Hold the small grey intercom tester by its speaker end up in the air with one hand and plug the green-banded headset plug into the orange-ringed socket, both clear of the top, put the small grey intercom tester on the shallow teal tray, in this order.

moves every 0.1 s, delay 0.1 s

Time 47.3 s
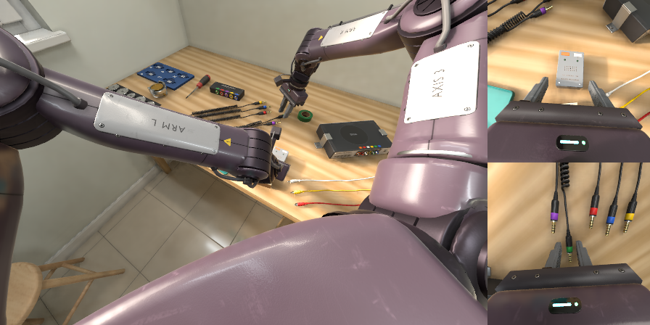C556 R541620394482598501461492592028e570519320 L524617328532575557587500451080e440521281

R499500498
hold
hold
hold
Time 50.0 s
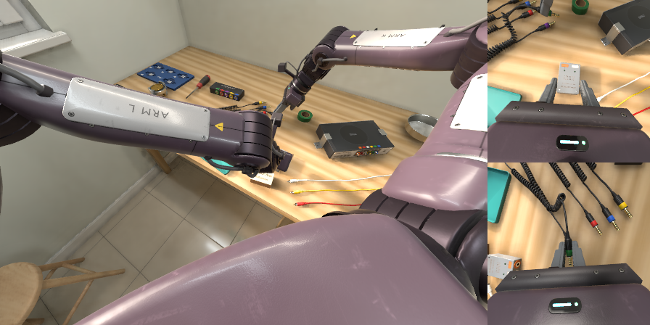C556 R530611383454589503526510596012e592525311 L524607329533575558588498453043e436519280

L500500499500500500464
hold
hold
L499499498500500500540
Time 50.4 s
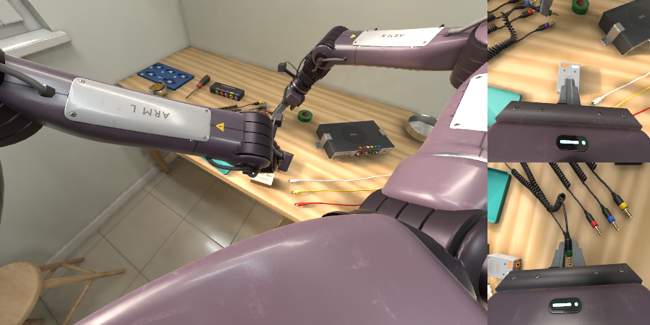C556 R530611383454589503526510596012e592525311 L524607329533575558588498453000e436519280

L499499499500500500540
L500499499500500500540
L500499499500500500540
L500499498500500500540
L499499499500500500540
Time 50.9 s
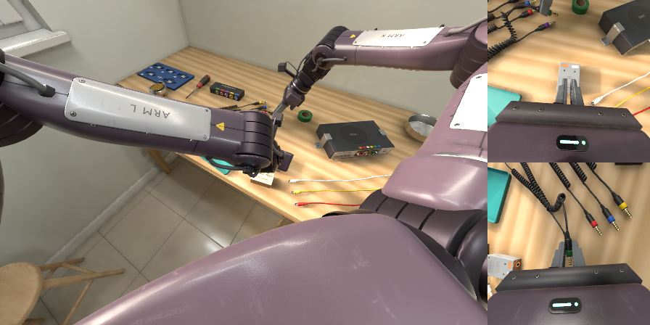C556 R530611383454589503526510596012e592525311 L524607329533575558588498453006e436519280

L499499499501500500540
L499499499501500500538
L500500498
hold
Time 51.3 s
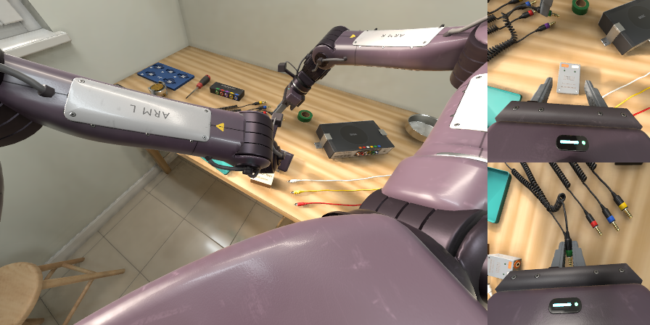C556 R530611383454589503526510596012e592525311 L524607329533575558588498453070e436519280

hold
hold
L499501499
L500507499500501500500
L500515499500501501500
